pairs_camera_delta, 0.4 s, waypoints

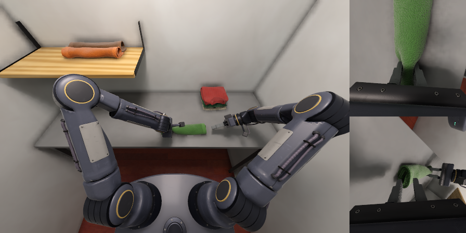R 241 65 715, -83 34 45, -48 0 -88, 24. L -27 85 749, 15 23 96, 0 97 -24, 22. Base. Head 0 52. Camera 1468, 0 -61 -79

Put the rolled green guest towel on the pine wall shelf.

R: position x=+2 y=-5 z=-10 rotation rx=+24.3 ry=-9.2 rz=-12.6 grip=+6 | L: position x=+0 y=+1 z=+0 rotation rx=-0.2 ry=+0.0 rz=+0.0 grip=-3 | base forward=+0 left=+0 turn_left=+0.0 | head pan=+0.2 tilt=-0.1
